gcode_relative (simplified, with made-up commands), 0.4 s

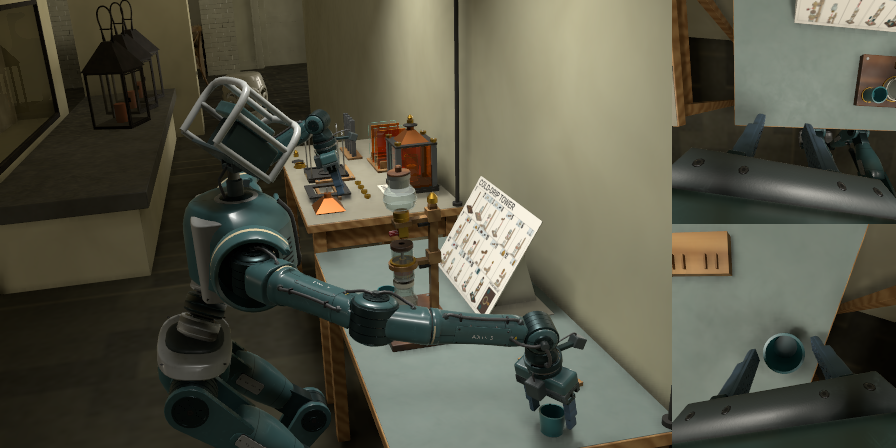R 595 -488 44, 23 13 -96, 51 -86 1, 72. L 332 403 269, 25 -3 -97, -16 -99 -1, 52. Base. Camera 49 -1575 897, 12 93 -35, 99 -16 -7

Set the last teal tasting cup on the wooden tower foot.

T1 G91 G1 X0.3 Y0.2 Z-0.2 A0.0 B0.0 C0.2 S32.5
